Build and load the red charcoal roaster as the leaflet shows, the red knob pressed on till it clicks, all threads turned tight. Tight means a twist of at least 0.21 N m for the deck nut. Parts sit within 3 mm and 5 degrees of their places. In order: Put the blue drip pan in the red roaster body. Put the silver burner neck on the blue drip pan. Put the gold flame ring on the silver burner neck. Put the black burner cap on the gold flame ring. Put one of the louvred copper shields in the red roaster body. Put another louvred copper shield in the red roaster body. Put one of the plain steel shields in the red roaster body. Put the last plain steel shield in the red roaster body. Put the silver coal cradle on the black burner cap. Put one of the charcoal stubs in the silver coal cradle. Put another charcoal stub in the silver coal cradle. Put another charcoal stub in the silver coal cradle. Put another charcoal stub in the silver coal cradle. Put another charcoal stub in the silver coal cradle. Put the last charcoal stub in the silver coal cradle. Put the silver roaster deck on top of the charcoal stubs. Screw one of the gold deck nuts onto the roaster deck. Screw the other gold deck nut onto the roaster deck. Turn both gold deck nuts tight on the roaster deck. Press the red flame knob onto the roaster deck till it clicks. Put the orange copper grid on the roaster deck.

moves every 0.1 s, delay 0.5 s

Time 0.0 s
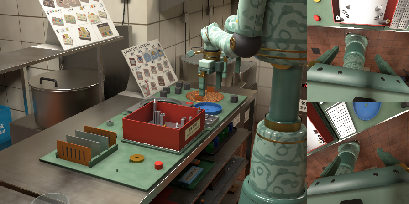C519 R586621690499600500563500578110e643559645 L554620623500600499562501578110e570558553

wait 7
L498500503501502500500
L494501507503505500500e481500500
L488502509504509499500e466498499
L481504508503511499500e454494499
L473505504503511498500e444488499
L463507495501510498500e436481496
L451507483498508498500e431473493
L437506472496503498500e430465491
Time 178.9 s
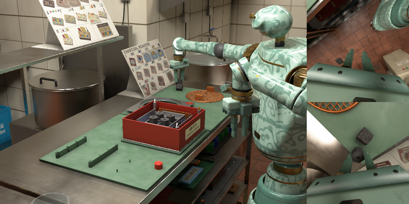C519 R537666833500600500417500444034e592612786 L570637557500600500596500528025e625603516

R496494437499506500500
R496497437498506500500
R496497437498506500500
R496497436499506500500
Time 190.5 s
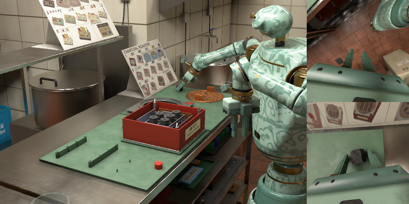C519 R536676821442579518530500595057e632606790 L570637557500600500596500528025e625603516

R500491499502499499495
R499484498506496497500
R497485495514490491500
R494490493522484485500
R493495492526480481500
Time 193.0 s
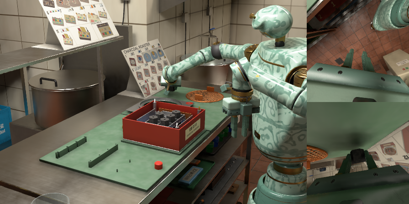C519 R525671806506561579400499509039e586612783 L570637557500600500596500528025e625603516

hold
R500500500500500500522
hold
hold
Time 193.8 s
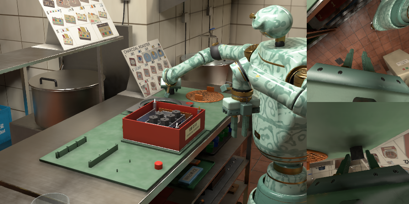C519 R525673806506560579400500508057e586613783 L570637557500600500596500528025e625603516

R500483500487500501500
R501486499477500502500
R501488499470500502500
R500490498468500502500
R500489498468500502500
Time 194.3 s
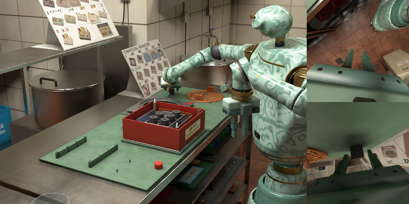C519 R525671806506562578400500508056e586612783 L570637557500600500596500528025e625603516

R500489497468500502500
R500491497470500502500
R500494497473500502500
R500500498481500502500
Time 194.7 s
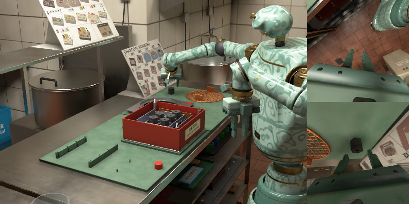C519 R525666806504584554400500508056e593608786 L570637557500600500596500528025e625603516

R501506499491500501500
R501507499
hold
hold
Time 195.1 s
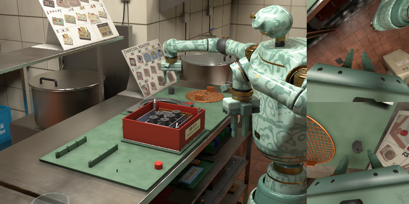C519 R525662804501599513400500508056e596606787 L570637557500600500596500528025e625603516

hold
R500506501500501500496
R500513502
R500517502
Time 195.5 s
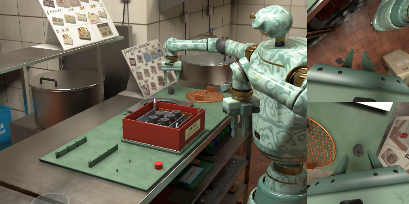C519 R525664804500600500400500507056e595606787 L570637557500600500596500528025e625603516

R500517501
R501514500
R501510499
R501505500
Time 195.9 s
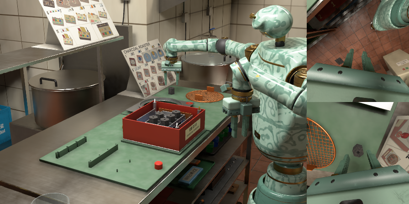C519 R525665804500600500400500508052e595606787 L570637557500600500596500528025e625603516

R500501500
hold
hold
R500500500500500500477
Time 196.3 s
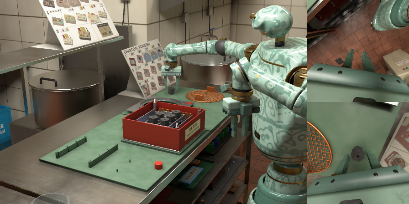C519 R525672804500600500400500508052e594608787 L570637557500600500596500528025e625603516

hold
hold
hold
R501494499
R501485498500500500495
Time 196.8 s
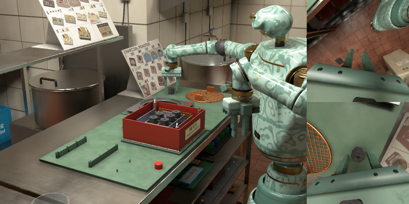C519 R525673804500600500400500508052e594608787 L570637557500600500596500528025e625603516

R499477488
R497472471
R496473455500499500500
R496479445
R496485441
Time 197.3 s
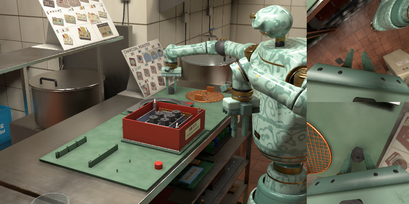C519 R525672804500600500400500508034e594608787 L570637557500600500596500528025e625603516

R495487439499499499500
R495488439499498499500e482497494
R495488438
R495488439500498500500
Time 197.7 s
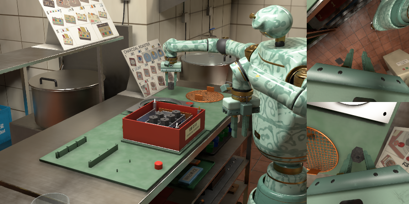C519 R524662794500600500400499508034e596606787 L570637557500600500596500528025e625603516

R496488439
R495488439499499500500
R495488439499499500500
R495488439
